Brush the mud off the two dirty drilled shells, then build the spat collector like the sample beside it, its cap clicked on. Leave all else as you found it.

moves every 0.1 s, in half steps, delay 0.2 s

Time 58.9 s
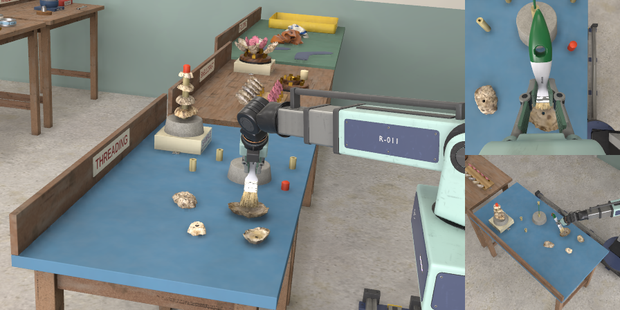C520 R522657666505581559600500491019e535607614

R499502475
R502504521
R505502558
R505494564
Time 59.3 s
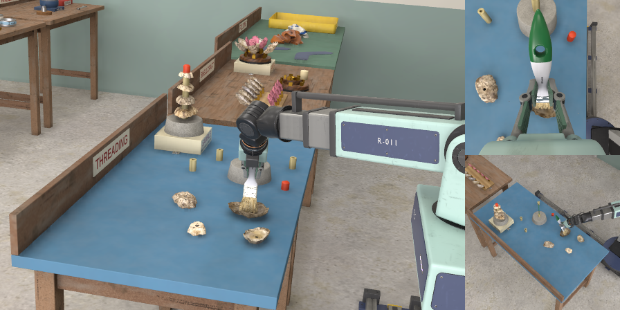C520 R521657656505580559600500491019e535607605

R503494526
R496500478
R495502442
R494500438
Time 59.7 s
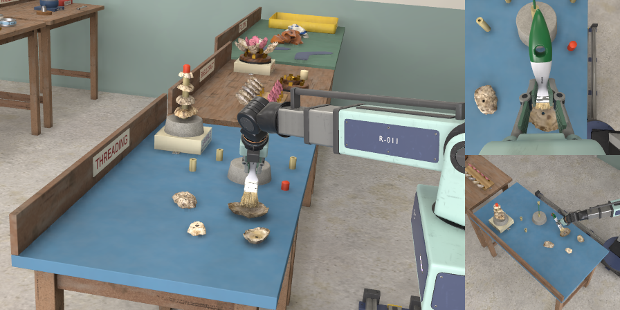C520 R522657666505581559600500491019e535607614

R499502475
R502506520
R505502558
R506494569
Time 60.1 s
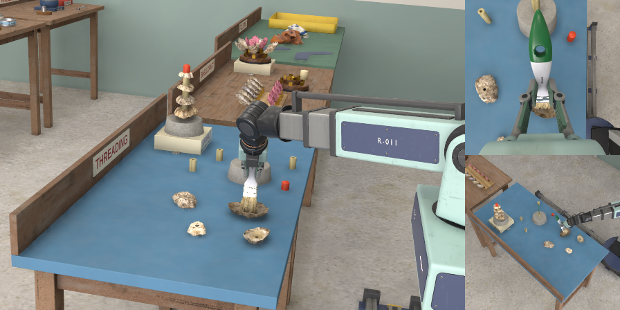C520 R521657657505580559600500491019e535607605

R504490549
R501494523
R500498506
hold
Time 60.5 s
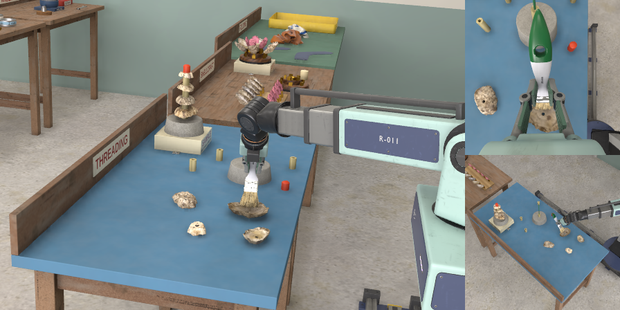C520 R522657667505581559600500491019e535607614

hold
hold
hold
R499504477
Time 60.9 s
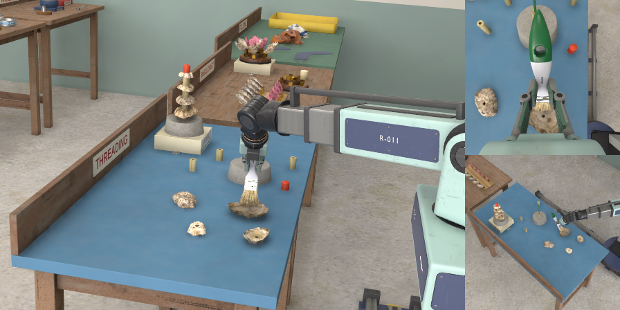C520 R522656667505581559600500491019e535607615

R496508453
R493506433
R495502436
R499504475
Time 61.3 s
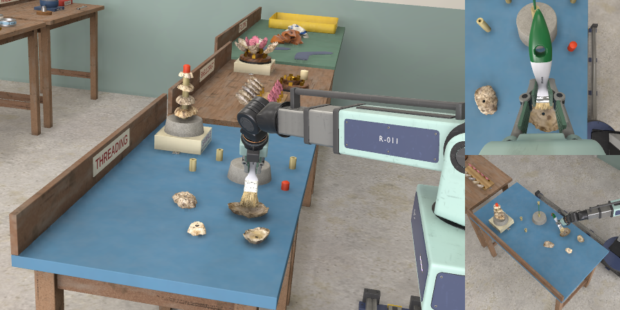C520 R522657664505580559600500491019e535607612

R502506520
R503502557
R504494564
R503494526
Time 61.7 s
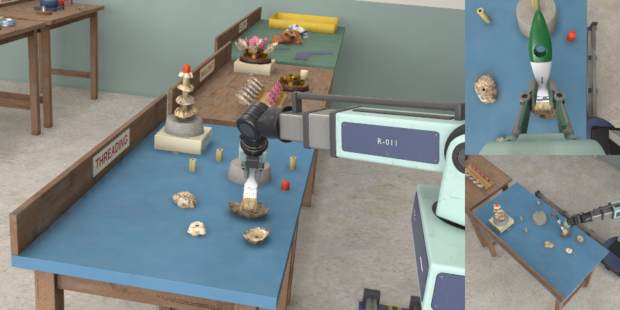C520 R521658658505580559600500491019e535608607

R498500479
R495502442
R494500438
R499502475
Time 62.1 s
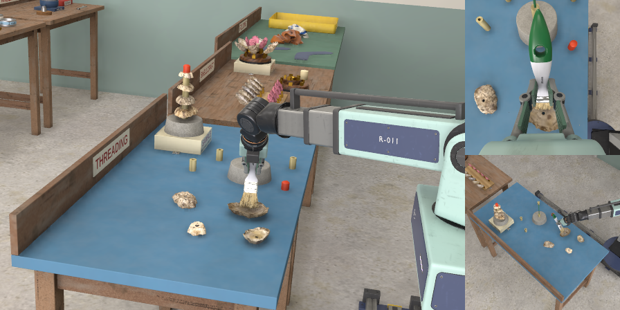C520 R521657664505581559600500491019e535607612

R502506520
R505502558
R505494564
R503494526
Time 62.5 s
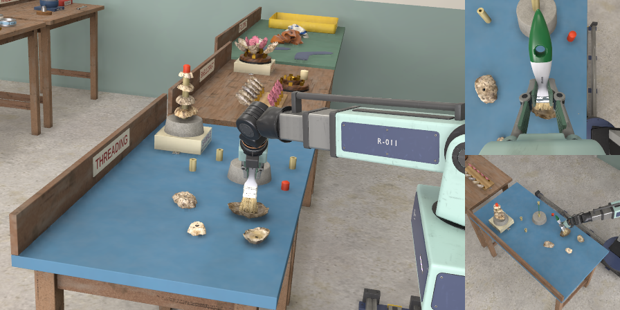C520 R521658658505580559600500491019e535608607

R499500477
R495502442
R494500438
R499502477
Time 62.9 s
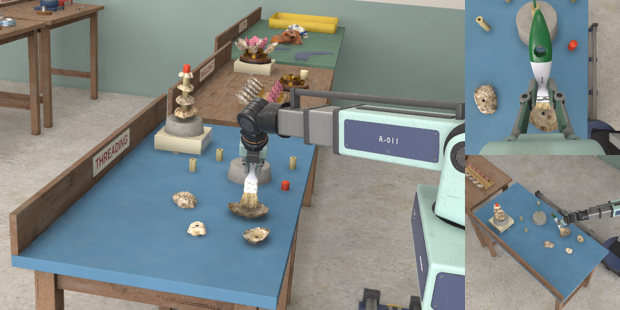C520 R521657664505581559600500491019e535607612

R502506521
R505502558
R505494564
R503494524
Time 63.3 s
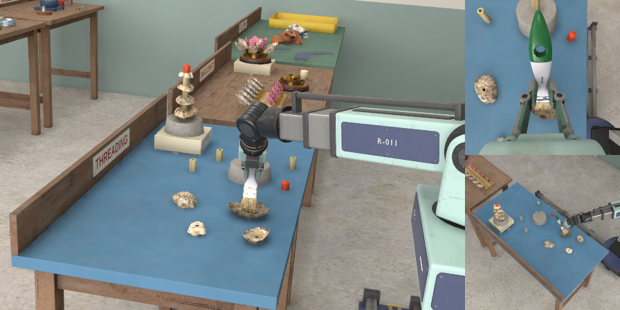C520 R521658658505580559600500491019e535608607

R497500476
R495502440
R494500438
R499502477
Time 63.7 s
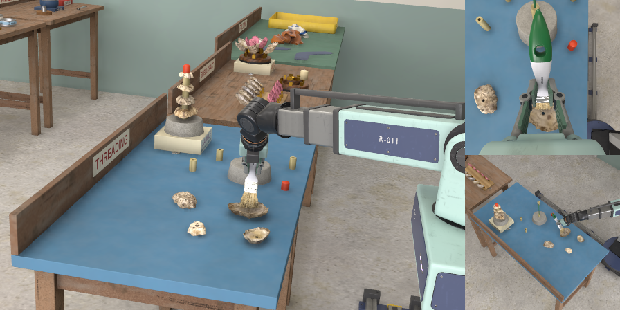C520 R521657664505581559600500491019e535607612

R502506521
R505502558
R505494564
R503494526
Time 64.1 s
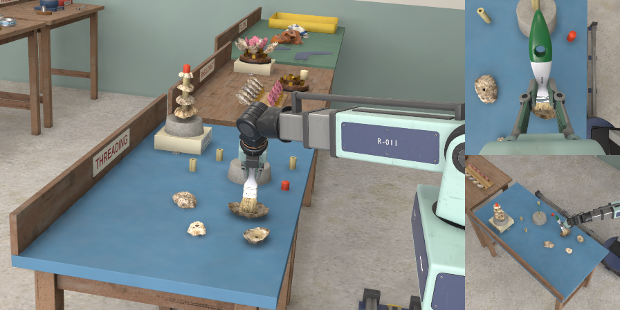C520 R521658658505580559600500491019e535608607

R499500477
R495502440
R495500436
R499502477
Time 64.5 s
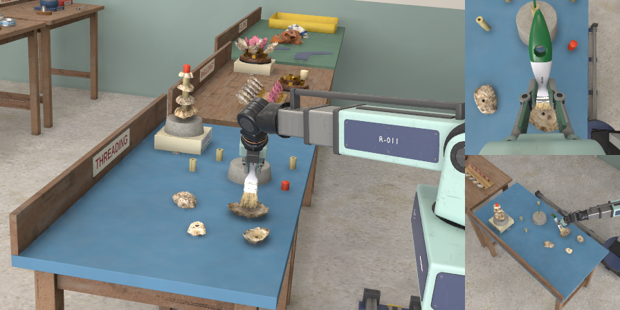C520 R521657664505581559600500491019e535607612

R502506521
R505502558
R504494564
R501494525
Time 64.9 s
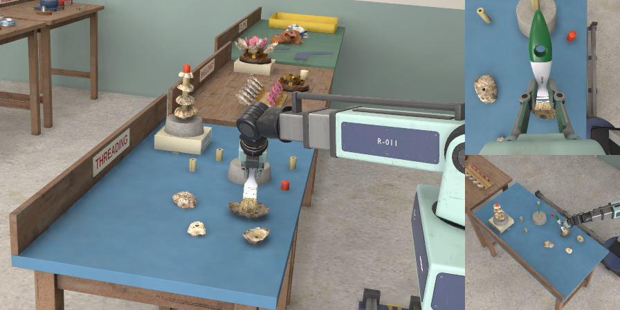C520 R521658658505580559600500491019e535608607

R499500477
R495502440
R496500438
R499502477
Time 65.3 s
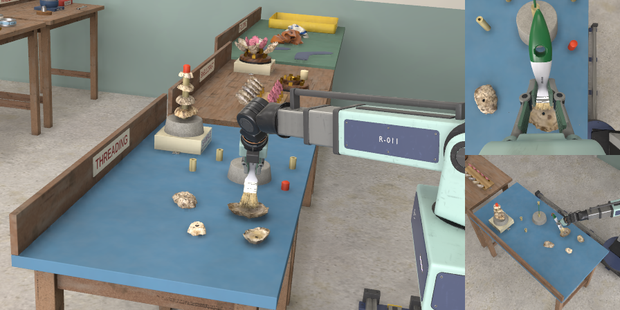C520 R521657664505581559600500491019e535607612

R502506521
R505502558
R504494568
R504490549
